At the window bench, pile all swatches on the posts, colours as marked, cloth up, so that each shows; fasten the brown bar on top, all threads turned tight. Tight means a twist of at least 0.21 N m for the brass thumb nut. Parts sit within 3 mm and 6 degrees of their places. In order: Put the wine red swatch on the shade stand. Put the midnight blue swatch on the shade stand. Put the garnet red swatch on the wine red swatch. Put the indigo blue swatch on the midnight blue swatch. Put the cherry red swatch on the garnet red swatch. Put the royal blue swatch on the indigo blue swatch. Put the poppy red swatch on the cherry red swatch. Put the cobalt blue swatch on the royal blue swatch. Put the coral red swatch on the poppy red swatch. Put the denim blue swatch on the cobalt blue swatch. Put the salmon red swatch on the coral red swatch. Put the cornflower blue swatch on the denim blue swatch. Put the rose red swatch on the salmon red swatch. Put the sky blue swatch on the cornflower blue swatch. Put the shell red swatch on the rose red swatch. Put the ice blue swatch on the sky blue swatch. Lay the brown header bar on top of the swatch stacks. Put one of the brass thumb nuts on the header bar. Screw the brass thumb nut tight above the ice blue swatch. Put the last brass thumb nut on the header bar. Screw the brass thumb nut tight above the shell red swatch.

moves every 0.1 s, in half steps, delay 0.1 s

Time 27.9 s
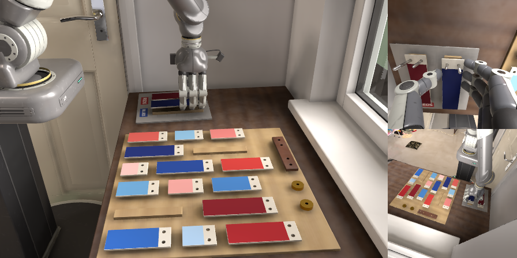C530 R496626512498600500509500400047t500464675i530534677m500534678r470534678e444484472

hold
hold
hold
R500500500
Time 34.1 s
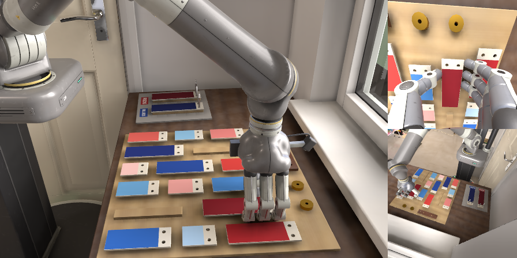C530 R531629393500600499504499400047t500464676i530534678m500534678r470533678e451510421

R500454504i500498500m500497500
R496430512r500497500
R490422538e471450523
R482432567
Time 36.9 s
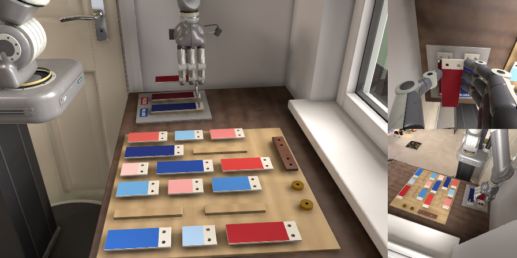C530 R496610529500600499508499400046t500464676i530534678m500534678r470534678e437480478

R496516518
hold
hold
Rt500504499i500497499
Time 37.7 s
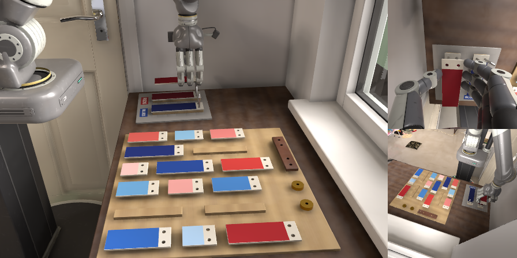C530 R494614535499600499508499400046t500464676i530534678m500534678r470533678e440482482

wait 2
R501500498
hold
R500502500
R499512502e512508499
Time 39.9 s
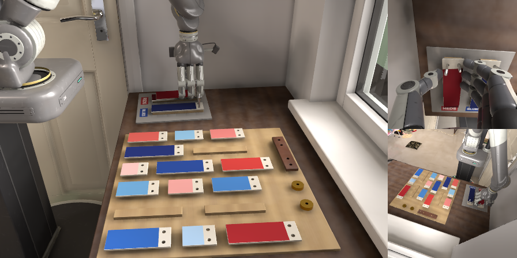C530 R494627535499600498509498400043t500466676i530532677m500532678r470531677e448488485

Rt500503499r500500501
R500500500500500500500
hold
Rt500504499
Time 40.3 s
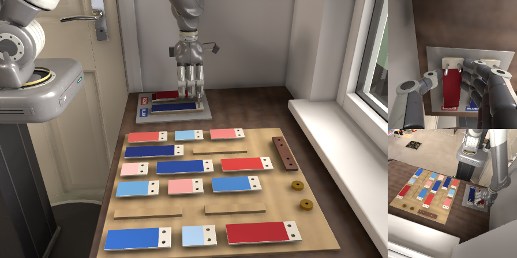C530 R494626535499600498509498400043t500466676i530532677m500532678r470531677e448488485

hold
R500500500500500500500
hold
hold
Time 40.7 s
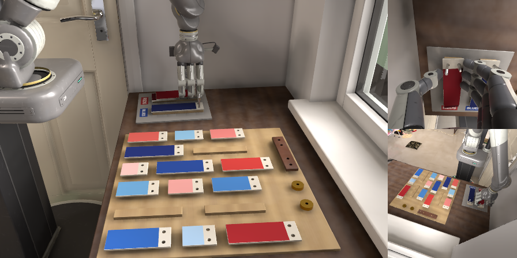C530 R494626535499600497509497400043t500466675i530532677m500532678r470531678e448488485

hold
hold
R500500500
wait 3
R500500500500500500500t500502500
Rt500501500m500499500
Rt500499500i500501500m500501500r500501500
Rt500497500i500503500m500503500r500503500
Rt500496500i500505500m500504500r500504500
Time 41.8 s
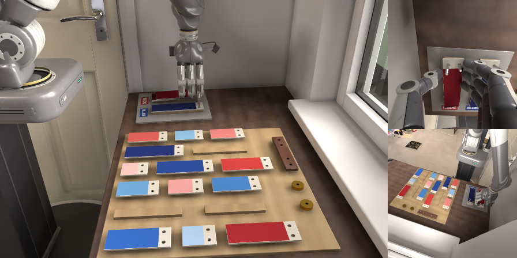C530 R494626535499600497509497400043t500466676i530532677m500532678r470532678e448488485

Rt500494500i500506500m500506500r500506500
Rt500494500i500505500m500506500r500506500
Rt500495500r500505500
Ri500502501
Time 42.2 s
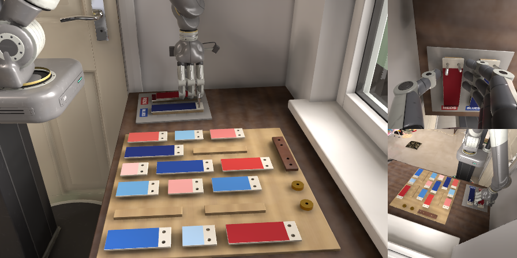C530 R494626535499600497509497400054t500461676i530538677m500538678r470538678e448488485

hold
R501498498
R499490497503500499500
R499486497
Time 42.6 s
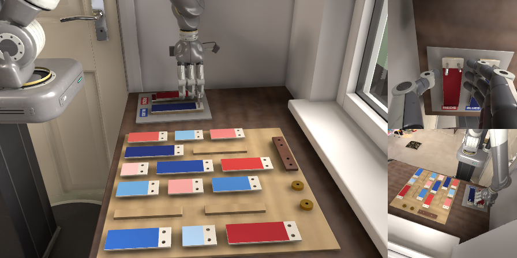C530 R495626535499600498509498400059t500458676i530540678m500540678r470540678e447488485

R499490497
hold
hold
hold
hold
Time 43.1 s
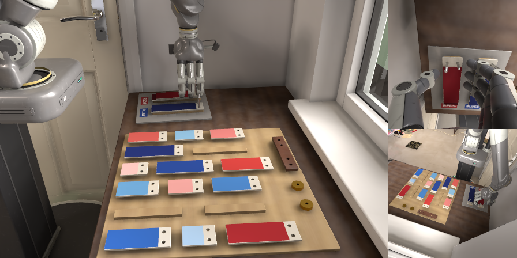C530 R494624535500600498509499400059t500458676i530540678m500540678r470540678e446486484

R483502498502502501500
R468502497
R460502496
R462504496
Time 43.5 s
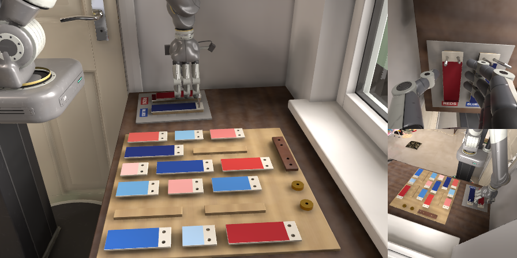C530 R490624534499600499508499400059t500458676i530540678m500540678r470540678e445485484

R472514497
R483520498
R494516499
hold
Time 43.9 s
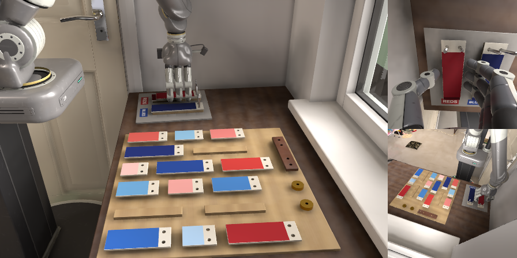C530 R485627534499600499508499400059t500458676i530540678m500540678r470540678e443484485

hold
Rt500504500i500495500m500496500r500496500
Rt500505500m500495500r500495500
Ri500495500m500495500
Rt500505500i500496500m500495500r500495500
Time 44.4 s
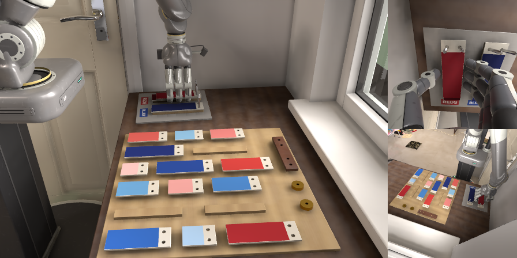C530 R484628534499600499508499400054t500460676i530537678m500537678r470538678e443484485

Rt500502500i500498500m500499500r500499500
R500500500501500498500t500504500i500498500m500499500r500498500
Rr500499500
Rt500504499i500497499m500498499r500498499
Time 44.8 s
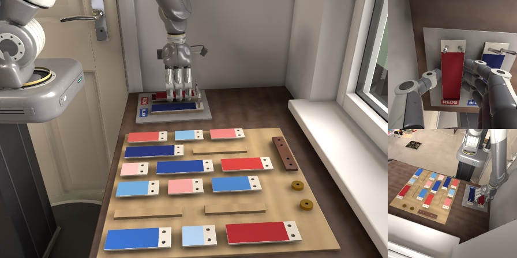C530 R485628534500600500508500400048t500463676i530534678m500535678r470535678e443484485

Rm500497499
Rm500497500r500497500
hold
Ri500498500m500498500r500498500
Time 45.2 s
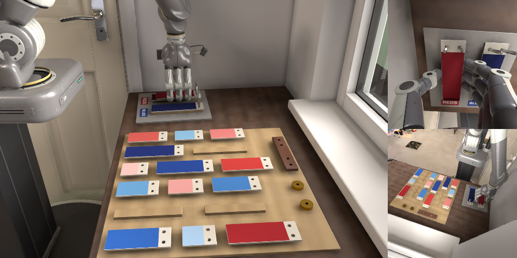C530 R485628534500600500508500400047t500464676i530533678m500534678r470534677e443484485

Rt500501500i500499500m500499500r500499500
Rt500499500i500501500m500501499r500501499
Rt500498500i500502500m500502500r500502500
Rr500502500
hold
R498496499i500502500m500501500r500500499
R498478499r500501500
R500454500t500499500m500501500
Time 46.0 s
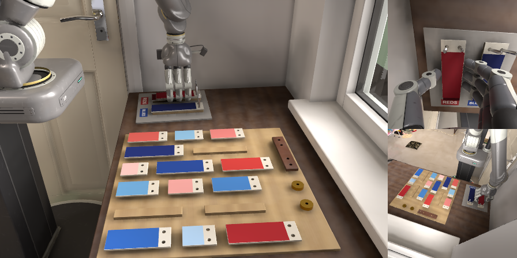C530 R484628534500600500508500400051t500462676i530535678m500535678r470536678e443484485

R501424494
R499410479
R496438445499502502500e448468461
R496476409
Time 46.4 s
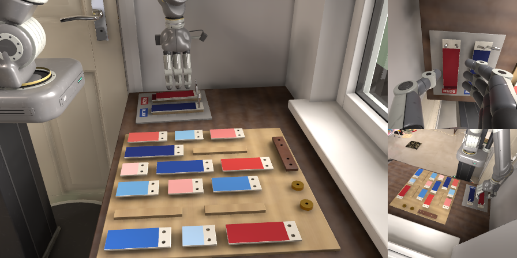C530 R485615533500600500508500400052t500461676i530537678m500536678r470537678e432477481

R499498390499502502500
R495502388
R495504388499502502500
R497506389
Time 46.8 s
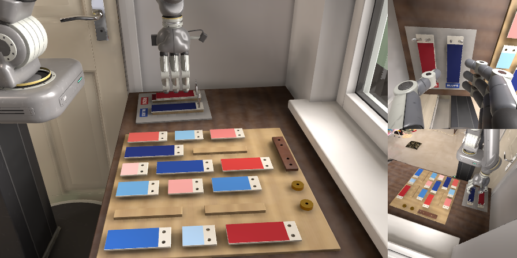C530 R483610510500600499507499400052t500461676i530537678m500536678r470537678e423472472

R495506388498502499500
R494506390498502499500
R494504390
R497504389499502502500
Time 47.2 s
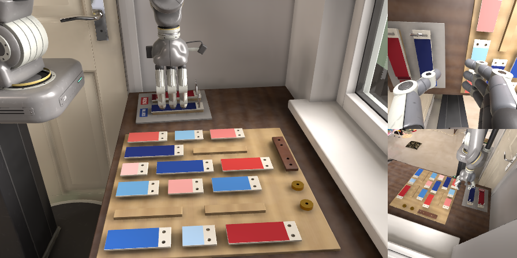C530 R482611489500600499506499400052t500461676i530537678m500536678r470537678e417470467

R495504388497504501500e491500469
R494506390
R496518395
R496530409
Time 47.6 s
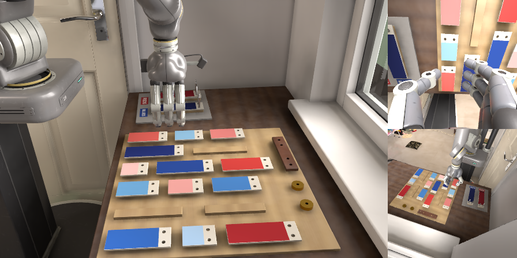C530 R481612461500600499504499400052t500461676i530537678m500536678r470537678e415470460

R497542443
R498546477498502499500
R500540496
R500528500
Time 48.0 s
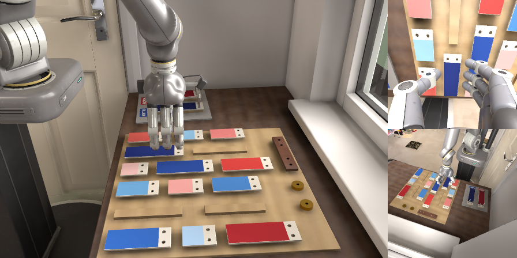C530 R481621448500600499504499400052t500461676i530537678m500536678r470537678e421473453

R500514500
hold
hold
R502508501
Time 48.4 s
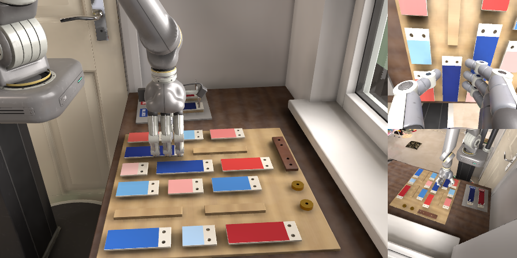C530 R481625447500600499503499400052t500461676i530537678m500536678r470537678e424475452

R502520501
R502524501
R500520500
hold
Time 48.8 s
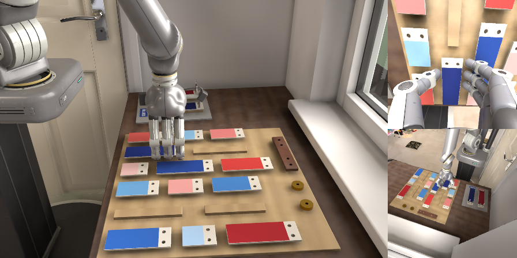C530 R481628448500600499503499400052t500461676i530537678m500536678r470537678e427476451

R498504499
hold
hold
hold
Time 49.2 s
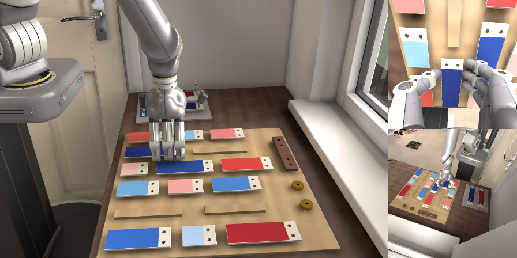C530 R481629448500600499503499400052t500461675i530537678m500536678r470537678e428477451

Rt500504500i500495500m500496500r500496500
hold
Ri500496500r500496500
Rt500503500i500499500m500499500r500500501
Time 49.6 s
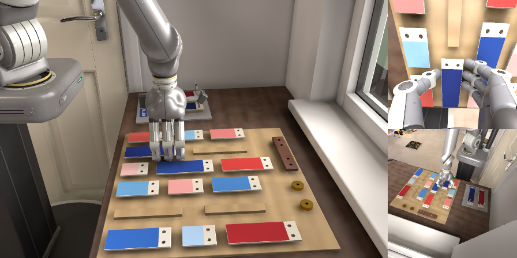C530 R481629448500600499503499400049t500462676i530534678m500534678r470534678e428477450

Rt500505499i500499499m500499499r500499500
hold
R501498498t500506499m500498499
R499490497i500499500m500498500
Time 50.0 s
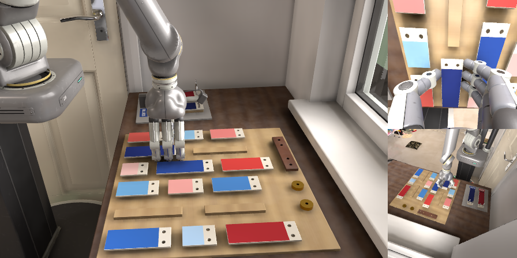C530 R481629448500600499503499400047t500462675i530533678m500533677r470533678e428477450

R500472500i500498500
R500448504r500498500
R505432518500498500500i500497500m500497500
R511426541
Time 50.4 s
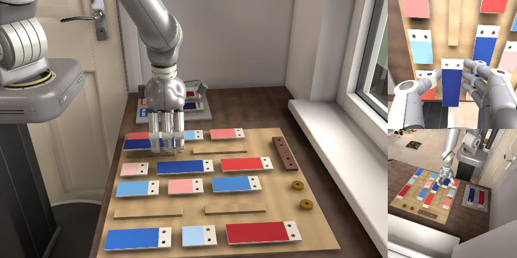C530 R481621448500600498503498400047t500464675i530533678m500533678r470534678e423474453

R516440566
R520466586501498503500e491494522
R521488597e513502513
R523498598502498501500
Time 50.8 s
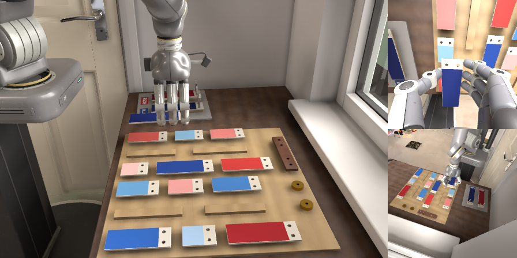C530 R485610464500600498505498400046t500464675i530533678m500533678r470534678e416470460

R523500601
R524498599502498501500
R523498598502496501500
R523500598
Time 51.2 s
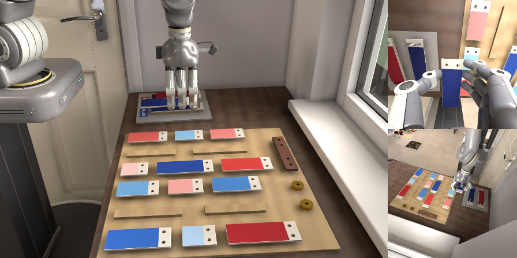C530 R490610486499600499506499400046t500464675i530533678m500533678r470534678e422472464

R521500597501498498500
R522500596
R518508580
R513518555e536518509
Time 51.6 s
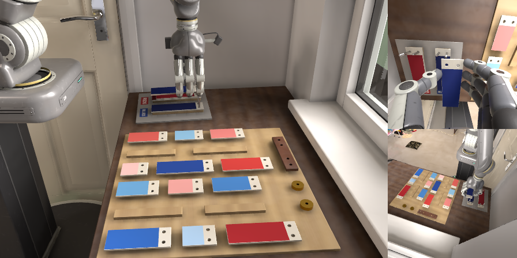C530 R494610504500600499508499400046t500464675i530533678m500533678r470534678e430475470

R506518528e524514501
R503510508e509506500
R499502502
hold
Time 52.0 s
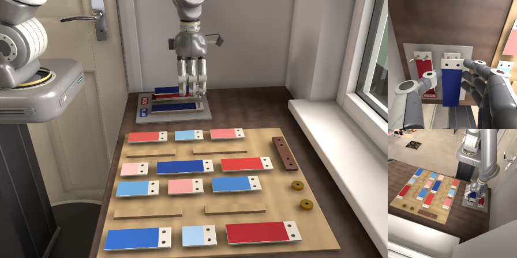C530 R496613512500600499508499400046t500464675i530533678m500533678r470534678e435478472

hold
hold
R500508500
R500516500
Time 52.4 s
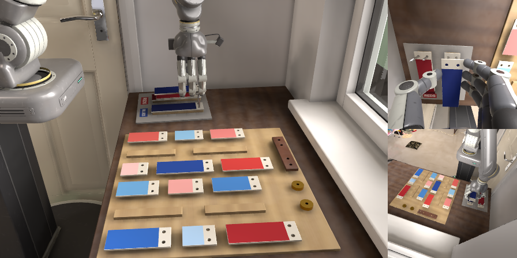C530 R496613512500600499508499400046t500464675i530533678m500533678r470534678e435478472

R500514500
hold
R501500498
hold
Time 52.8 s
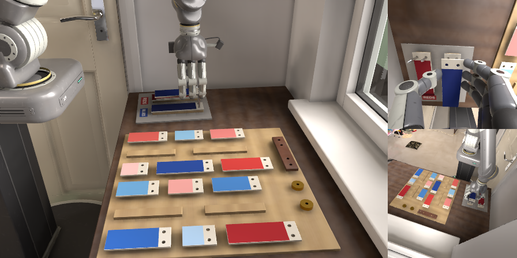C530 R496616512500600499508499400046t500464675i530533678m500533678r470534678e437479472

hold
R500502500
R500512500
R500520500
R498516499
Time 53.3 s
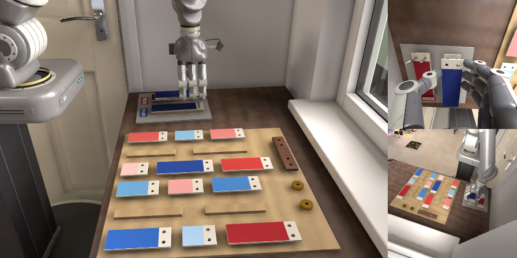C530 R496617512500600499508499400046t500464675i530533678m500533678r470534678e437479472

hold
R500500500
hold
R502500501
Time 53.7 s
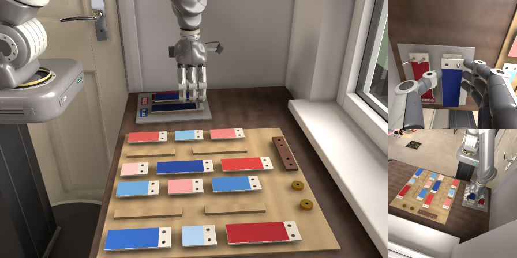C530 R496619512500600499508499400046t500464675i530533678m500533678r470534678e439480473

R501504503
R499520502
R498536499
R499538497
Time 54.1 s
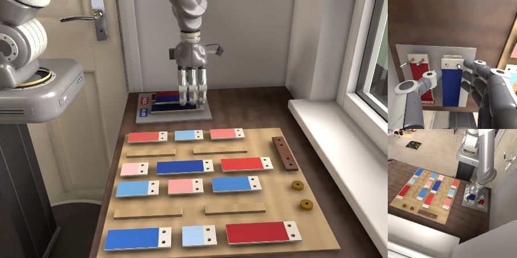C530 R496622512500600499508499400046t500464675i530533678m500533678r470534678e440481473

R501532498
R500518500
hold
hold
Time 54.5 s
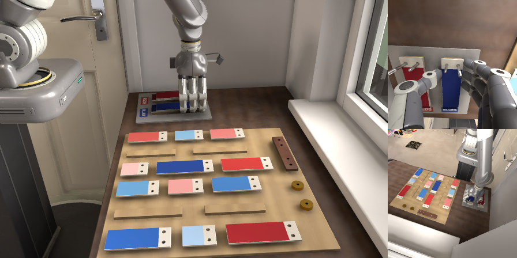C530 R496628512500600499508499400046t500464675i530533678m500533678r470534678e444484474

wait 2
Rt500502500i500499500m500499500
Rt500499500i500499500m500499500r500499500
Rt500499500i500502500m500502500r500502500
Rt500498500i500503500m500503500r500503500
hold
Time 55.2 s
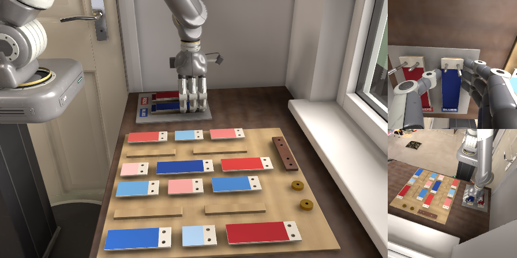C530 R496628512500600499508499400048t500462676i530533678m500534678r470534678e444484474

Ri500502500m500502500r500502500
R500488500
R500470500
R499442497
